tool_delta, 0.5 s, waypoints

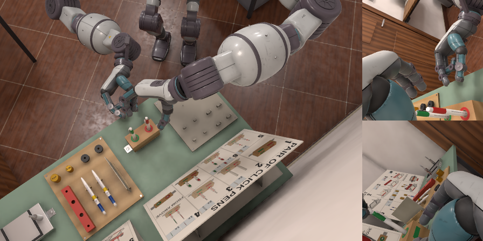R -172 986 394, 53 5 -84, -84 0 -53, 12, tips 21 35 153, 23 81 154, 9 54 93. L -98 874 331, -26 87 -41, 89 4 -46, 78, tips 21 -8 153, 33 -108 154, 9 -106 154. Base. Camera 1838, 0 94 34, 100 0 0

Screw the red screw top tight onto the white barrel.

R500500500500500500499t500500500i500500500m500500499 L492500482468540417463t500481500i500521500m500522500 B500500500
